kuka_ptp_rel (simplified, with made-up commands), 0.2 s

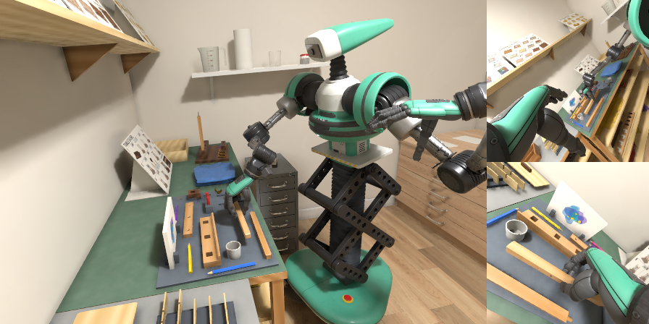R joints 65 7 -74 85 19 -92 83, 538 58 819, 0 0 -100, 97 -26 0, 12, tips 15 33 124, 23 60 126, 6 60 125, -10 40 58, -21 39 53. L joints -4 49 69 109 122 -107 -40, 290 432 1110, 28 -40 -87, -49 72 -49, 96, tips 15 12 123, 21 -106 124, 4 -106 125, -13 -107 122, -28 -104 102. Torso joints 230. Base. Camera 865 849 1315, -39 -86 -34, -90 44 -8

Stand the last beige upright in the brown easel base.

R: PTP_REL {A1 0.38, A2 0.03, A3 0.53, A4 0.65, A5 0.30, A6 -0.88, A7 -0.33}
R: GRIP(0.4)
R: SET_ring({ring_x 0.1, ring_y 0.4, ring_z -1.4})
R: SET_little({little_x -0.2, little_y 0.5, little_z -1.0})
